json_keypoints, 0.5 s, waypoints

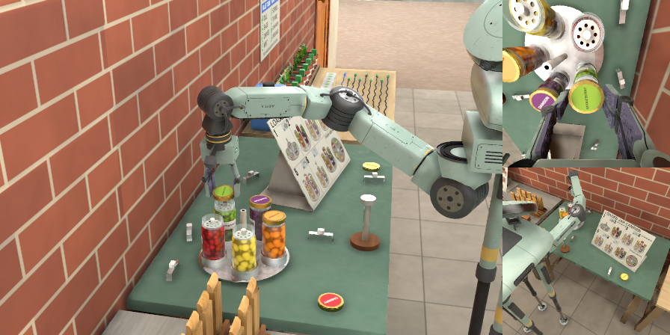R 810 57 173, -1 -16 -99, 100 -6 0, 57. Base. Camera 423 1407 848, 21 -89 -40, -98 -22 -1
{"arm": {"points": [810.9, 75.7, 291.3, 771.1, 58.7, 172.9, 848.3, 54.4, 172.8]}, "base": [0.0, 0.0, 0.000]}

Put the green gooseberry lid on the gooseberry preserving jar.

{"arm": {"points": [811.2, 77.9, 270.6, 776.0, 56.5, 152.8, 844.3, 52.7, 152.9]}, "base": [0.0, -0.1, 0.000]}
